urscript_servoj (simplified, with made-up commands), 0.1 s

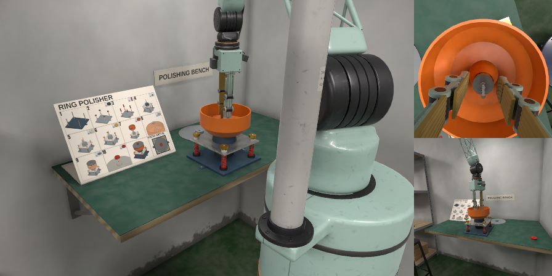R joints 26 35 121 0 24 92, 610 -281 209, 0 0 -100, -88 47 0, 50. Torso joints 227. Base. Camera -265 608 625, 68 -62 -39, -67 -74 1
servoj([0.4506, 0.6178, 2.1066, 0.0011, 0.4177, 1.6048])
rq_move(182)
set_torso([0.227])
set_base([0.000, 0.000, 0.0000])

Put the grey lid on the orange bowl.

servoj([0.4506, 0.6097, 2.1064, 0.0010, 0.4252, 1.6047])
